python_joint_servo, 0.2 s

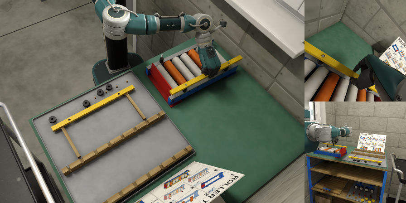R joints 90 -1 -94 75 54 -76 77, 605 189 106, 2 -2 -100, 100 9 2, 7, tips 16 31 124, 16 61 126, 7 45 63, -10 43 56, -22 42 51. Torso joints 640. Base. Camera 1122 -354 1013, -45 25 -86, 40 91 5
arm.servo_j([1.574, -0.023, -1.637, 1.310, 0.936, -1.335, 1.337])
arm.gripper.move(0.007)
arm.move_thumb(0.016, 0.031, 0.124)
arm.move_index(0.016, 0.061, 0.126)
arm.move_middle(0.007, 0.045, 0.063)
arm.move_ring(-0.010, 0.043, 0.056)
arm.move_little(-0.022, 0.042, 0.051)
torso.move(0.640)
base.move(0.000, 0.000, 0.000)

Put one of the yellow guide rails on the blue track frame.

arm.servo_j([1.557, -0.024, -1.646, 1.307, 0.919, -1.325, 1.345])
arm.gripper.move(0.000)
arm.move_thumb(0.017, 0.043, 0.120)
arm.move_index(0.017, 0.049, 0.122)
arm.move_middle(0.007, 0.044, 0.063)
arm.move_ring(-0.011, 0.042, 0.056)
arm.move_little(-0.021, 0.041, 0.051)
